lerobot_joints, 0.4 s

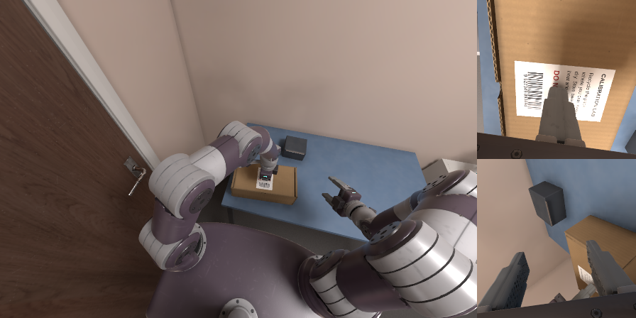R joints 42 16 64 99 -68 -60 -75, 418 -267 1004, 78 38 -50, -54 1 -84, 70. L joints -26 31 58 58 1 30 -65, 447 -6 918, 4 -3 -100, 100 0 5, 0. Torso joints 818. Base. Camera 13 16 1683, 55 14 -82, 24 -97 0
{"right_j1.pos": 41.6, "right_j2.pos": 15.9, "right_j3.pos": 64.2, "right_j4.pos": 99.4, "right_j5.pos": -67.8, "right_j6.pos": -60.1, "right_j7.pos": -75.4, "right_grip.pos": 75, "left_j1.pos": -26.5, "left_j2.pos": 30.5, "left_j3.pos": 57.7, "left_j4.pos": 58.2, "left_j5.pos": 1.1, "left_j6.pos": 30.3, "left_j7.pos": -64.8, "left_grip.pos": 0, "t1.pos": 818.0, "forward.pos": 0.0, "left.pos": 0.0, "turn_left.pos": 0.0}

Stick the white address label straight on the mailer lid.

{"right_j1.pos": 41.5, "right_j2.pos": 15.9, "right_j3.pos": 64.2, "right_j4.pos": 99.3, "right_j5.pos": -67.7, "right_j6.pos": -60.1, "right_j7.pos": -75.5, "right_grip.pos": 75, "left_j1.pos": -28.4, "left_j2.pos": 25.9, "left_j3.pos": 60.9, "left_j4.pos": 62.8, "left_j5.pos": 1.1, "left_j6.pos": 27.1, "left_j7.pos": -62.9, "left_grip.pos": 4, "t1.pos": 818.1, "forward.pos": 0.1, "left.pos": 0.0, "turn_left.pos": 0.0}
